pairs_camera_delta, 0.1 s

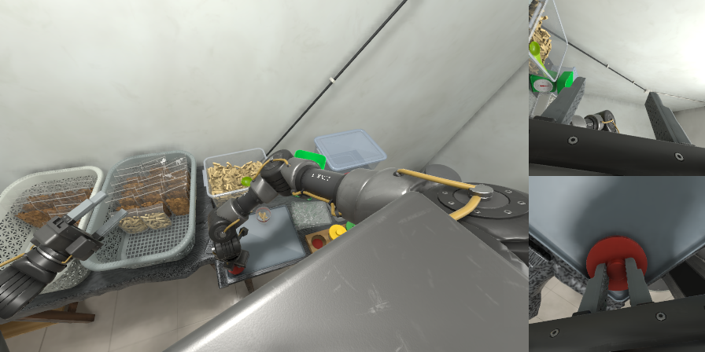R -112 339 769, 0 62 79, 97 20 -16, 22. L -375 74 486, 49 -68 54, 0 -62 -79, 75. Base. Head -30 52. Camera 839, 0 -62 -79

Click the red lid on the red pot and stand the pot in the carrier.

R: position x=+1 y=-2 z=-3 grip=-22 | L: position x=+0 y=+0 z=+0 | base forward=+0 left=+0 turn_left=+0.0
